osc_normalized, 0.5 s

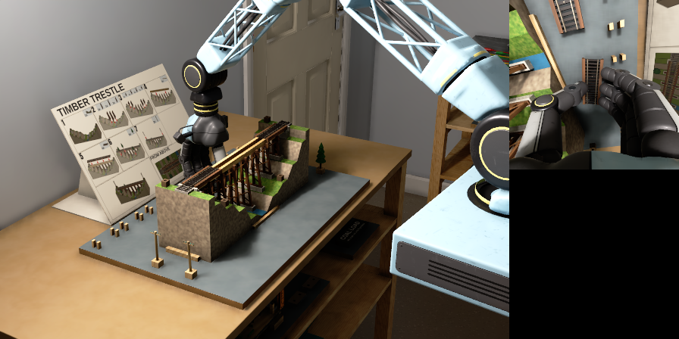R 839 -71 46, 0 0 -100, 99 -14 0, 19, tips 0 -23 176, 30 20 178, 0 20 178, -30 20 178. Base. Camera -278 1166 834, 56 -72 -42, -79 -61 -1

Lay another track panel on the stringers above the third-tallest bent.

[-0.003, -0.004, 0.008, 0.000, 0.000, 0.000, 1.00, 0.000, 0.023, -0.007, 0.000, -0.020, 0.001, 0.000, -0.021, 0.001, 0.000, -0.021, 0.001, 0.000, 0.000, 0.000]
